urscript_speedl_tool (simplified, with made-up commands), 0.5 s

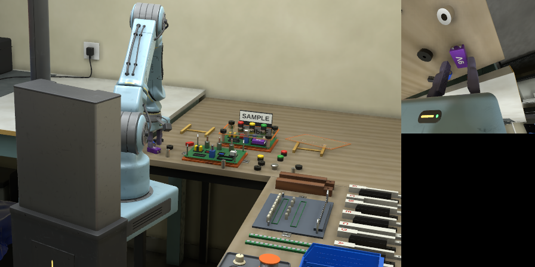R -146 740 2243, 0 100 0, -61 0 -79, 35. Base. Camera 775, 1 30 96, 100 -4 0

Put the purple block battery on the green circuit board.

speedl(in_tool([0.000, -0.004, 0.028, 0.00, 0.00, 0.00]), a=5)
rq_move(132)
set_base([0.000, 0.000, 0.000])
